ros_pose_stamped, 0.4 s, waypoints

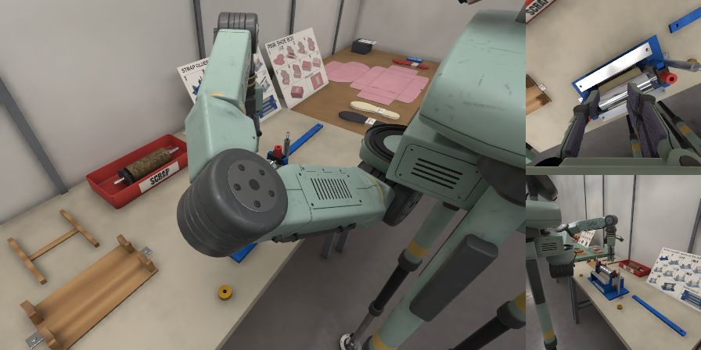R 556 38 1008, -1 1 -100, -49 -87 0, 44. Base. Camera 195 463 1385, 44 -62 -65, -81 -59 3
pose: {position: {x: 0.5561, y: 0.0383, z: 1.0077}, orientation: {x: -0.967, y: 0.254, z: 0.005, w: 0.002}}
gripper: {position: 0.0444}
base: {forward: 0.0000, left: 0.0000, turn_left: 0.000}

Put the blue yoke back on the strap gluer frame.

pose: {position: {x: 0.5836, y: -0.0669, z: 0.9725}, orientation: {x: -0.885, y: 0.466, z: 0.001, w: -0.001}}
base: {forward: -0.0001, left: 0.0001, turn_left: 0.000}
